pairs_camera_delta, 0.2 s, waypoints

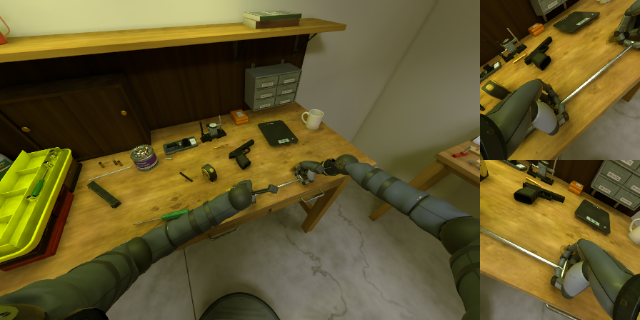R 268 92 772, -24 74 63, -39 -67 64, 0, tips 22 36 106, 20 54 108, 7 45 63, -10 43 56, -22 42 51. L 48 159 706, 24 65 72, 12 71 -69, 0, tips 25 -43 105, 18 -60 108, 7 -44 63, -10 -43 56, -22 -42 51. Head 3 46. Camera 615, 0 -69 -72

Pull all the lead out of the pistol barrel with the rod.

R: position x=-3 y=+5 z=+1 rotation rx=-0.4 ry=+0.6 rz=+0.6 thumb thumb_x=-2 thumb_y=+15 thumb_z=-9 index index_x=+2 index_y=-14 index_z=-10 middle middle_x=+0 middle_y=+0 middle_z=+0 ring ring_x=+0 ring_y=+0 ring_z=+0 little little_x=+1 little_y=-1 little_z=+1 | L: position x=-5 y=+2 z=+2 rotation rx=-0.2 ry=-0.4 rz=-0.3 grip=+1 thumb thumb_x=-4 thumb_y=-12 thumb_z=-9 index index_x=+3 index_y=+16 index_z=-9 middle middle_x=+0 middle_y=-1 middle_z=+0 ring ring_x=+0 ring_y=+0 ring_z=+0 little little_x=+0 little_y=+0 little_z=+0
